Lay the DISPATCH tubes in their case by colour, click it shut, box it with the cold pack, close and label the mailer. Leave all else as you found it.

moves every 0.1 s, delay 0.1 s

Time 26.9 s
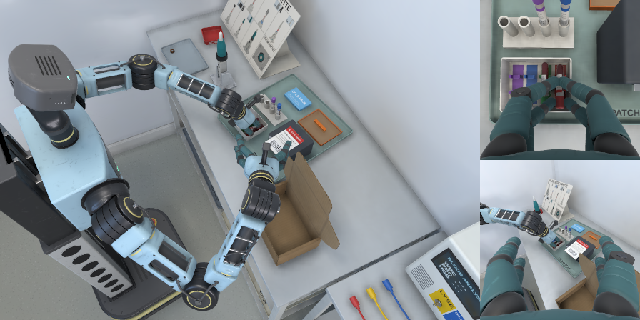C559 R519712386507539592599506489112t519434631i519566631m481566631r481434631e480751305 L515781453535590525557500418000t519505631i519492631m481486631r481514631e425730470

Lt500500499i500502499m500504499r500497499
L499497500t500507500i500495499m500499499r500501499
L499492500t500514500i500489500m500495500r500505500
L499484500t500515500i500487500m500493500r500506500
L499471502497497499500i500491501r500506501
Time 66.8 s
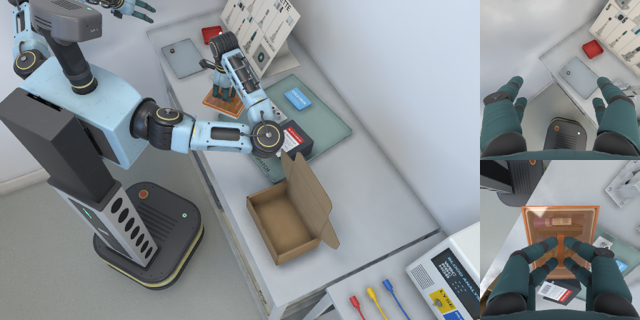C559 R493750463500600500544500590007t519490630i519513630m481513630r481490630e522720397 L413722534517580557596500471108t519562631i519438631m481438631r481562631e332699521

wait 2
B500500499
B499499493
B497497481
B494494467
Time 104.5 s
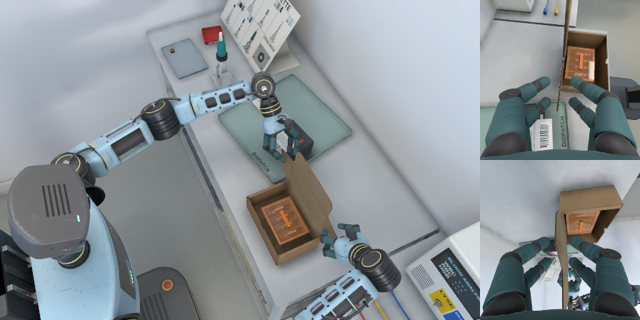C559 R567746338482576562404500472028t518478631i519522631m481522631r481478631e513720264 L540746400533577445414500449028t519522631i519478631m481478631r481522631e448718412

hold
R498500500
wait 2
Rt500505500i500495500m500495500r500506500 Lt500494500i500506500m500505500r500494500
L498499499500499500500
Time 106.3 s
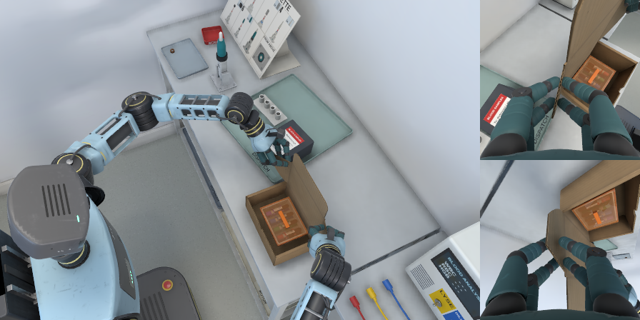C559 R561747338522576562405503530004t519485632i519505631m481511631r481494631e510729241 L535747395560576474458503409000t518508631i519493631m481488631r481503628e429724426

R486500505502529500500i500491495 L494499487499470498500i500512494m500513495
R487500506502529500500t500508497i500493496r500513493 L496499486499471498500
R488499507502530499500 L497499486499471498500
R489499508502530499500e504499516 L498499486499470498500
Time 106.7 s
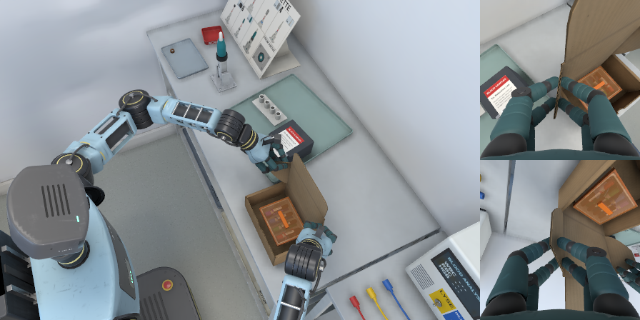C559 R557747339540574553419502558000t519488630i519503629m481509631r481494631e510729241 L534747392566575494488503401000t518507631i519492631m481489631r481503629e430723426

R489500509502530499500e505498522 L499499486499470498500
R490500509502529500500 L500499486499470498500t500493497r500492496
R490500509502529500500 L501499486499470498500
R491500510502529500500 L502499487499470498500
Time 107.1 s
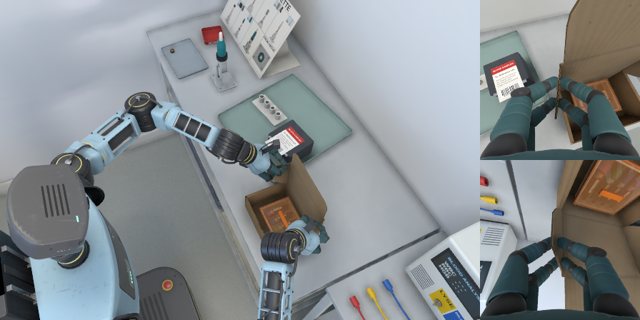C559 R555747340556573540441501581000t519488630i519503629m481508631r481494631e511729248 L533747389566574515520501402000t518506631i519491631m481489631r481503629e436723422

R492500510502530499500 L502499487500470498500
R493499511502528499500 L502499488500472498500
R494499508501521499500 L502499490500479498500t500494497r500491495
R496499505
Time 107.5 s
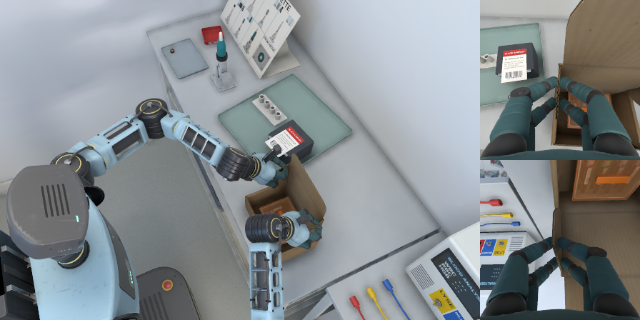C559 R553747343566572522469499595000t519489630i519503629m481507631r481493631e512729258 L534747386560573534550499413000t518505631i519491631m481489631r481504629e445723415

L500499496
hold
hold
hold
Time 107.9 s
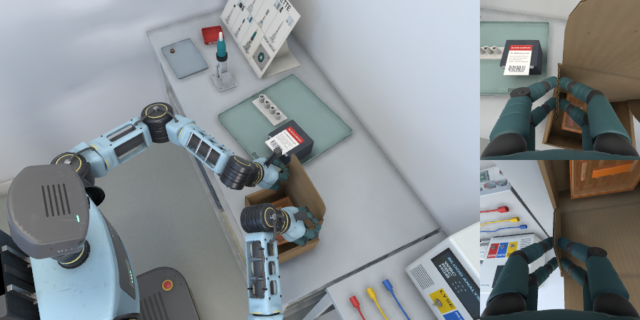C559 R553747344567572518476499597000t519489630i519503629m481507631r481493631e512729260 L534747385558572538556499417000t518505630i519491631m481490631r481504629e446723413

R493500501501503498500 L495500498502500498500
R488502501503506495500 L490502497503500495500t500495498i500515493r500489495
R483506499505506489500t500505498i500492496m500490495r500516492 L484506495506501489500
R480509496507504484500 L480509493508501484500
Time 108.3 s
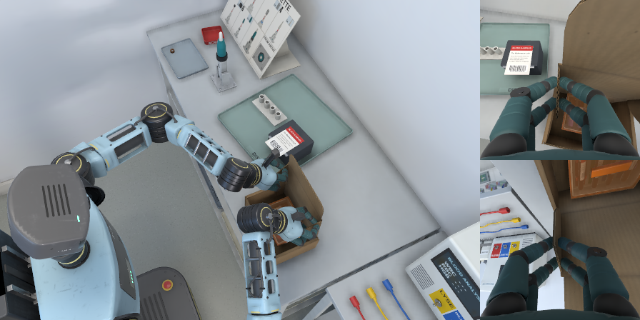C559 R551748343571568517480497598000t519489630i519503629m481507631r481493631e512730260 L532748384561568540556498417000t518505631i519491631m481490631r481504629e444724415

R478512493509502480500 L479512491509501480500e486510510
R478515492509500479500 L479515490510501480500e488505509
R480518490506496482500 L480518490508503484500e490496509
R482522489503492487500 L480521492507505489500e492489508
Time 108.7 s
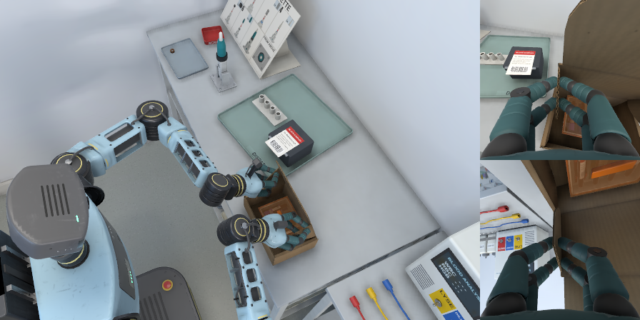C559 R545752341584550521480492598000t519489630i519504629m481507631r481493631e510735255 L526752382574550545554494416000t519505631i519491631m481489631r481504629e440726419

R484524489499490492500 L482523494505506494500e494484507
R487527489497490496500 L484526495504506498500t500496498m500511495r500488493e497480505
R490529491496491498500 L488528497503506501500e500475503
R494530493495492500500 L491529499503505503500e505471499
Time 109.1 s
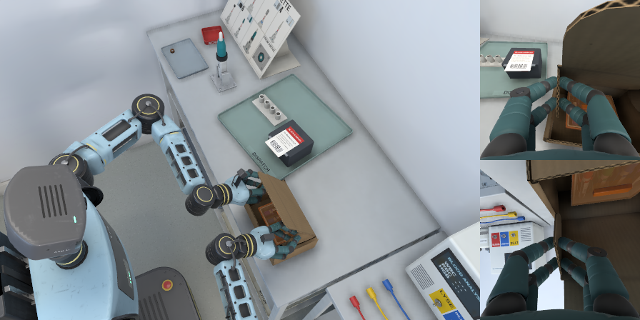C559 R539758338585542530470494595000t519489630i519504629m481507630r481493631e509738247 L521758380580542542549494413000t519505630i519491631m481490631r481504630e438720421

R497528495496494500500 L495527500502504504500e507473496
R499524496496495501500 L497521501502503503500e507478495
L498514501e505486496
R500510499t500505499i500490495 L499507501501501502500e502491499
